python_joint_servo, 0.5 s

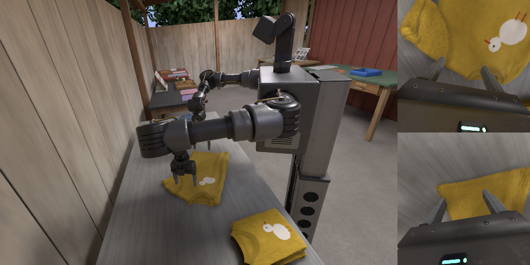R joints 91 20 -114 109 -67 -7 86, 456 -150 57, 0 0 -100, -100 -2 0, 84. L joints 88 25 -110 111 -71 -9 85, 451 176 59, 0 0 -100, -100 -1 0, 84. Torso joints 760. Base. Camera 146 820 680, 28 -85 -45, -96 -27 -9
right.servo_j([1.582, 0.344, -1.996, 1.895, -1.170, -0.120, 1.507])
right.gripper.move(0.084)
left.servo_j([1.541, 0.437, -1.927, 1.938, -1.233, -0.156, 1.492])
left.gripper.move(0.084)
torso.move(0.760)
base.move(0.000, 0.000, 0.000)

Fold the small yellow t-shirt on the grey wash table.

right.servo_j([1.545, 0.336, -2.009, 1.862, -1.153, -0.147, 1.483])
left.servo_j([1.501, 0.429, -1.939, 1.899, -1.211, -0.186, 1.461])
